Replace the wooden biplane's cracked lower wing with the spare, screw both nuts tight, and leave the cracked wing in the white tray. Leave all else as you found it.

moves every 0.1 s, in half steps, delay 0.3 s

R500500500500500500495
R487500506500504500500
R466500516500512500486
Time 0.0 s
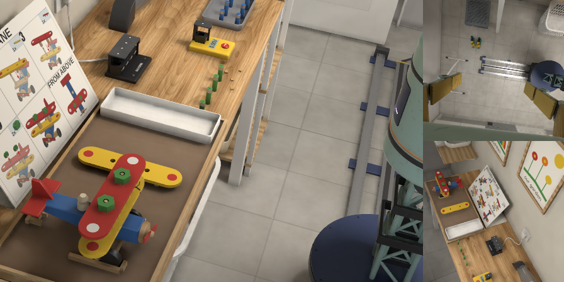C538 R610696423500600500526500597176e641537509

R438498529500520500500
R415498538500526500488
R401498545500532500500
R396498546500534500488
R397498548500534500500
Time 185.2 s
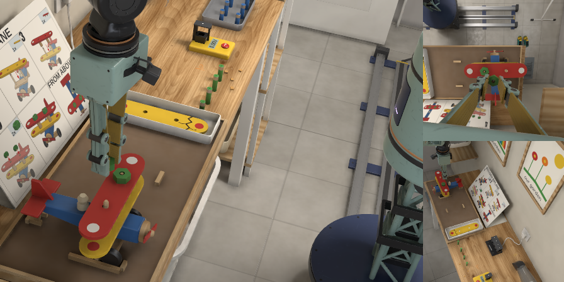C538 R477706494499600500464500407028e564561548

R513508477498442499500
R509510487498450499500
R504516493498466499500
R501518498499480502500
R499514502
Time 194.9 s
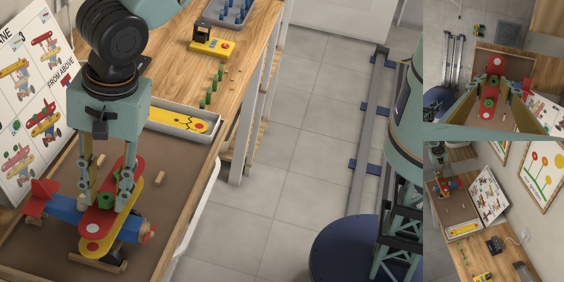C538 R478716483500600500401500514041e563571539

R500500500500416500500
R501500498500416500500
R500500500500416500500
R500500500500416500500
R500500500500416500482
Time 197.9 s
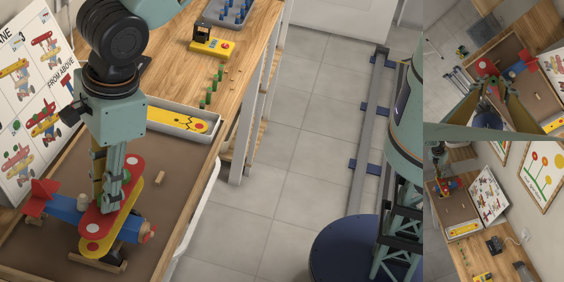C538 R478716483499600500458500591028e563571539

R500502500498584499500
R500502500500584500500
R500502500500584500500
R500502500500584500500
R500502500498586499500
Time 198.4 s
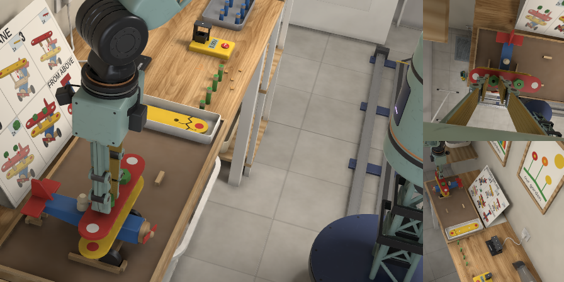C538 R478716483500600500534500594028e563571539

R500502500500586500500
R500502500500584500500
R500502500500584500500
R500502500498584499500
R500502500500584500500
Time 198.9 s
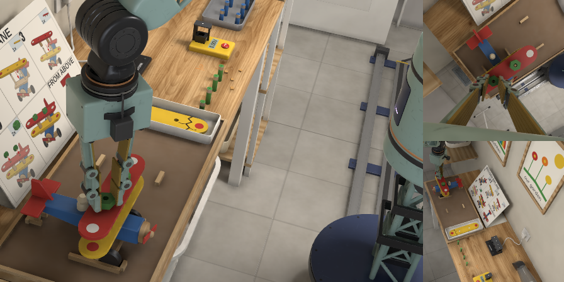C538 R478716483500600500590500543028e563571539

R500502500500584500500
R500502500500584500500
R500502500500578500500
R500502500500550500500
hold
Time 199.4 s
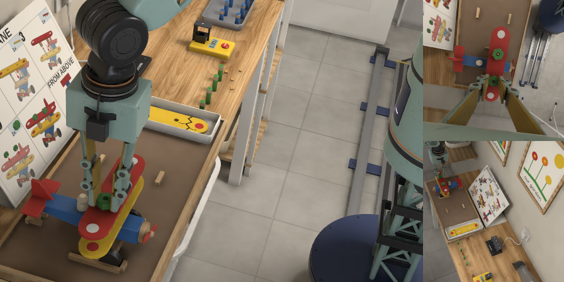C538 R478717483500600500595500467028e563571539

hold
R500500500500500500500
hold
hold
R500500500500498500513
hold
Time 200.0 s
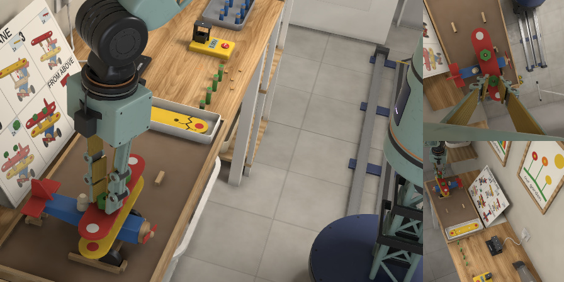C538 R478717483500600500576500435028e563571539

hold
hold
R500500500500496500500
R500500500500466500500
R500500500500434500500
R500500500500418500500
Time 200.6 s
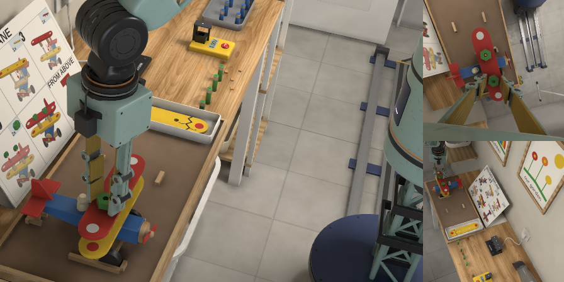C538 R478717483500600500576500435042e563571539

R500500500500416500500
R500500500500416500500
R500500500500414500500
R500500500500416500500
R500500500500416500500
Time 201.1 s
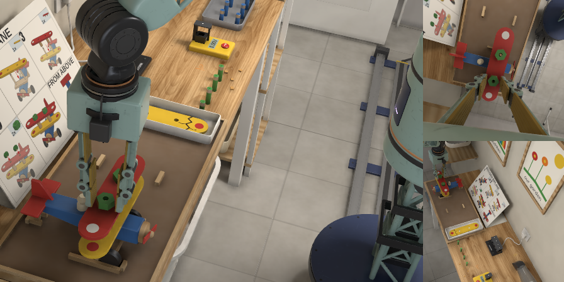C538 R478717483500600500600500492042e563571539

R500500500500416500500
R500500500500416500500
R500500500500416500500
R500500500500416500500
R500500500500416500500
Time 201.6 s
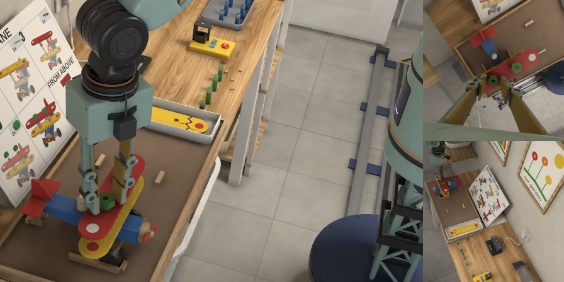C538 R478717483500600500576500565042e563571539

R500500500500416500500
R500500500500416500500
R500500500500416500500
R500500500500416500500
R500500500500416500500
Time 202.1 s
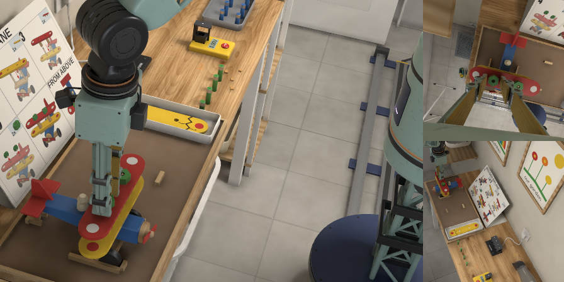C538 R478717483500600500509500600042e563571539

R500500500500416500500
R500500500500416500500
R500500500500416500500
R500500500502416501500
R500500500501416503500
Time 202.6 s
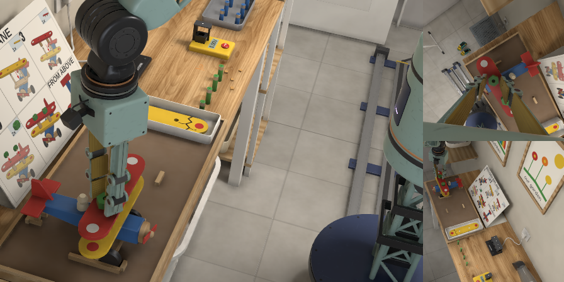C538 R478717483500600500436500577042e562571539

R500500500500416500500
R500500500500416500500
R498502499500416500500
R500500500500416500500
R500498500500416500500
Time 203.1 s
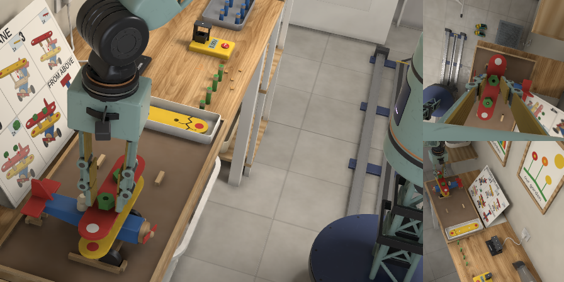C538 R478716483500600500400500510042e563571539

R500500500500416500500
R500500500500416500500
R500500500500416500500
R500500500500416500500
R500500500500416500500
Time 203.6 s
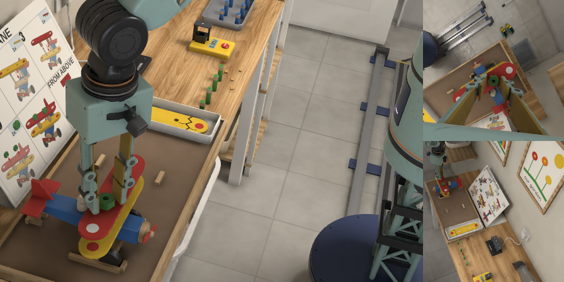C538 R478717483500600500422500437042e563571539

R500500500500432500481
R500500500500464500500
hold
R500500500
hold
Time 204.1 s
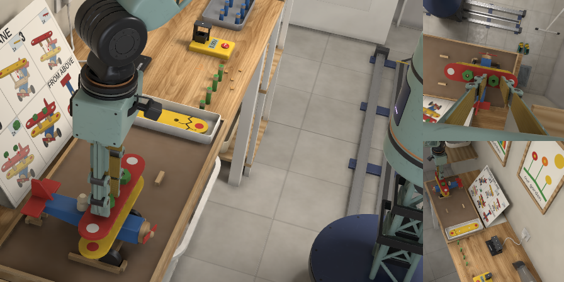C538 R478717483500600500481500402042e562571539

hold
R500500500500516500493
R500502500500548500504
R500502500500574500500
R500502500500584500500
R500502500500584500500
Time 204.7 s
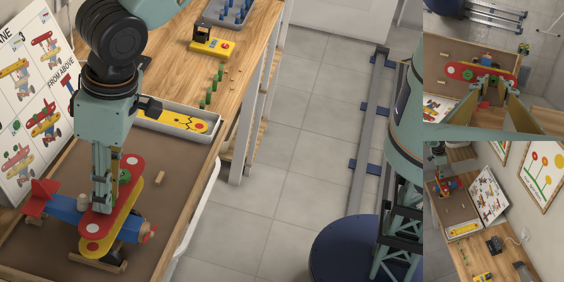C538 R478717483500600500477500403028e563571539

R500502500500584500500
R500502500500584500500
R500502500500584500500
R500502500500584500500
R500502500500584500500
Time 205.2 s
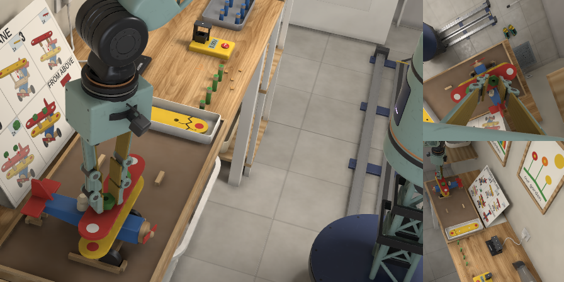C538 R478717483500600500418500443028e563571538

R500502500500586500500
R500502500500584500500
R500502500500584500500
R500502500500584500500
R500502500500584500500
